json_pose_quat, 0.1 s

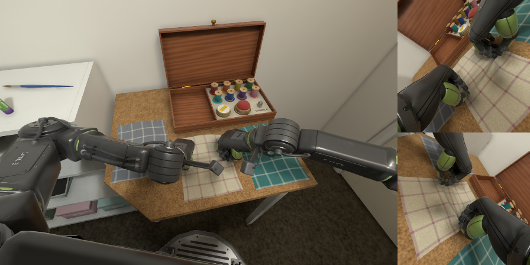R 395 -38 15, 1 0 -100, 53 85 0, 0, tips 16 41 120, 21 54 123, 4 49 123, -13 52 121, -28 54 109. L 354 86 14, 1 0 -100, -100 -1 -1, 0, tips 15 -36 123, 17 -51 124, 6 -43 73, -10 -40 66, -21 -39 59. Base. Head 9 52. Camera 96 11 514, 61 9 -79, 15 -99 0
{"right": {"position": [0.395, -0.038, 0.015], "rotation": [0.004, 0.274, 0.962, 0.000], "gripper": 0.000, "thumb": [0.016, 0.041, 0.120], "index": [0.021, 0.054, 0.123], "middle": [0.004, 0.049, 0.123], "ring": [-0.013, 0.052, 0.121], "little": [-0.028, 0.054, 0.109]}, "left": {"position": [0.354, 0.086, 0.014], "rotation": [0.003, -0.711, 0.704, -0.003], "gripper": 0.000, "thumb": [0.015, -0.036, 0.123], "index": [0.017, -0.051, 0.124], "middle": [0.006, -0.043, 0.073], "ring": [-0.010, -0.040, 0.066], "little": [-0.021, -0.039, 0.059]}, "base": [0.000, 0.000, 0.000], "head": [0.151, 0.901]}

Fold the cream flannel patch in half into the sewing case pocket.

{"right": {"rotation": [0.004, 0.274, 0.962, 0.001], "thumb": [0.018, 0.062, 0.111], "index": [0.020, 0.040, 0.118], "middle": [0.005, 0.040, 0.120], "ring": [-0.013, 0.048, 0.121], "little": [-0.027, 0.050, 0.109]}, "left": {"position": [0.353, 0.086, 0.012], "rotation": [0.003, -0.710, 0.704, -0.003], "thumb": [0.015, -0.039, 0.125], "index": [0.016, -0.050, 0.126], "middle": [0.006, -0.044, 0.074], "little": [-0.021, -0.039, 0.060]}}
